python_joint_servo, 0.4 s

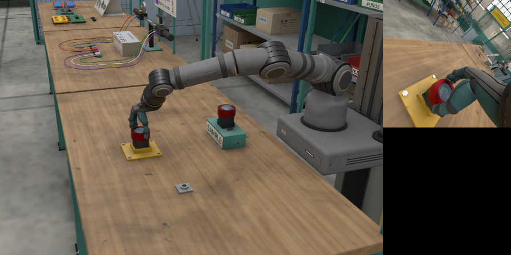R joints -18 66 -44 53 5 57 71, 645 -111 70, 0 0 -100, 29 -96 0, 56, tips 12 5 104, 21 73 105, 5 74 105. Torso joints 574. Base. Camera 887 1089 653, -29 -86 -42, -95 32 2
arm.servo_j([-0.309, 1.151, -0.763, 0.917, 0.084, 0.995, 1.248])
arm.gripper.move(0.056)
arm.move_thumb(0.012, 0.005, 0.104)
arm.move_index(0.021, 0.073, 0.105)
arm.move_middle(0.005, 0.074, 0.105)
torso.move(0.574)
base.move(0.000, 0.000, 0.000)

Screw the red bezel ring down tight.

arm.servo_j([0.089, 0.791, -0.151, 1.354, 0.067, 0.375, 0.094])
arm.gripper.move(0.064)
arm.move_thumb(0.012, 0.001, 0.104)
arm.move_index(0.021, 0.077, 0.105)
arm.move_middle(0.005, 0.078, 0.105)
